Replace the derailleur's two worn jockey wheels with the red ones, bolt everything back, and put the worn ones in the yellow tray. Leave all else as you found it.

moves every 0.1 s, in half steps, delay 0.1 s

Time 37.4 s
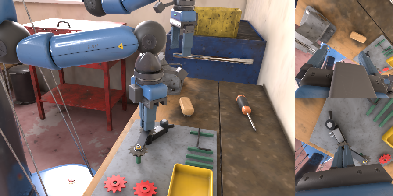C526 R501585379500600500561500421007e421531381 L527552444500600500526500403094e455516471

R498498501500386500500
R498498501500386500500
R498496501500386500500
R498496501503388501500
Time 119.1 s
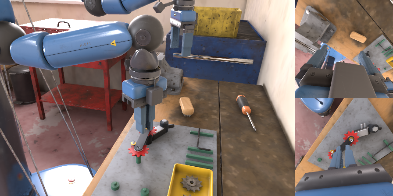C526 R499582371500600500572500570013e420532380 L527552444500600500526500403094e455516471

R501500509501388502500
R502500508500388500500
R502500508500388500500
R502498508500388500500
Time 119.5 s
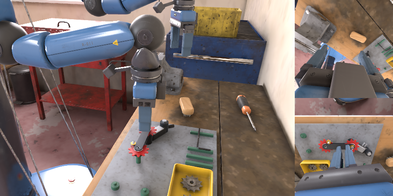C526 R499582373500600500495500600013e420531380 L527552444500600500526500403094e455516471

R501498509500388500500
R501498509500388500500
R502500508500388500500
R502500508500388500500
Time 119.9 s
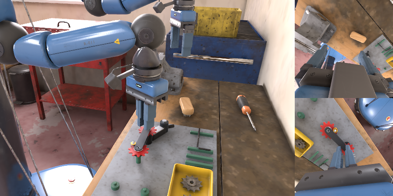C526 R500582375500600500422500562013e421531380 L527552444500600500526500403094e455516471

R502500508500390500500
R502500508500388500500
R501498509500388500500
R501498509500388500500
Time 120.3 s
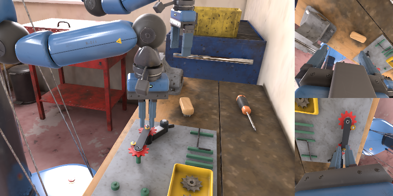C526 R500582376500600500402500482013e421531381 L527552444500600500526500403094e455516471

R501500509500388500500
R502500508500390500500
R501498506501402502500
R501498506501422502500
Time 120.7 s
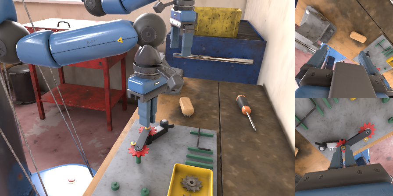C526 R501582378500600499446500416013e421531381 L527552444500600500526500403094e455516471

R500500504500450500500
R500500500500478500500
R500500500
hold
